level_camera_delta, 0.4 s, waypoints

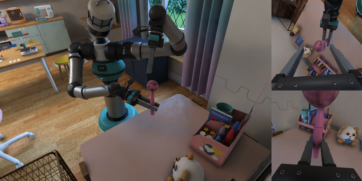R 56 504 547, 88 26 -39, -40 -2 -92, 19. L 33 323 585, -20 88 -43, 10 46 88, 80. Camera 645, -5 59 81, 100 8 0

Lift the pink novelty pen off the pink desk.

R484481502500500500490 L500500500
